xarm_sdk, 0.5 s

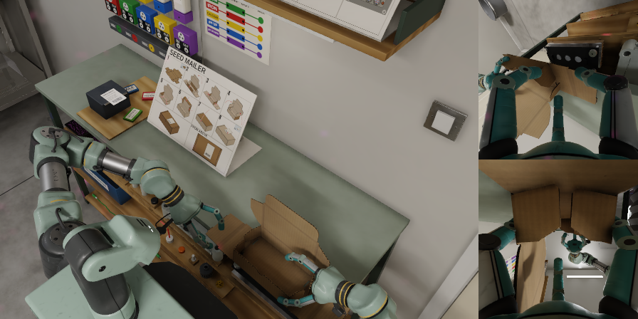R 464 -61 66, 0 90 -44, -87 22 45, 113, tips 0 -66 147, 67 45 144, -40 23 147. L 392 189 58, 20 -63 -75, -21 72 -66, 60, tips 0 38 146, 33 -19 147, -33 -19 147. Base. Camera -66 -347 1106, 51 47 -72, 68 -73 0
right.set_servo_cartesian([464.1, -61.2, 66.5, 134.5, 51.2, -142.4])
right.set_gripper_position(678)
right.move_thumb(0.0, -66.2, 146.5)
right.move_index(67.5, 45.2, 144.5)
right.move_middle(-40.4, 23.4, 147.2)
left.set_servo_cartesian([392.0, 189.4, 57.5, -138.5, 0.5, -163.3])
left.set_gripper_position(361)
left.move_thumb(0.0, 38.1, 146.5)
left.move_index(33.2, -19.1, 146.9)
left.move_middle(-33.1, -19.0, 146.9)
base.move(0.0, 0.0, 0.0)

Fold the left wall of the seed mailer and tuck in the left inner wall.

right.set_servo_cartesian([463.3, -60.5, 62.2, 134.1, 51.2, -142.6])
right.set_gripper_position(606)
right.move_thumb(0.0, -55.0, 147.0)
right.move_index(59.9, 30.3, 148.9)
right.move_middle(-41.6, 24.2, 147.0)
left.set_servo_cartesian([414.0, 193.2, 15.5, -135.0, 0.2, -161.8])
left.set_gripper_position(364)
left.move_thumb(0.0, 37.7, 146.8)
left.move_index(33.3, -19.2, 146.9)
left.move_middle(-33.8, -19.2, 146.7)
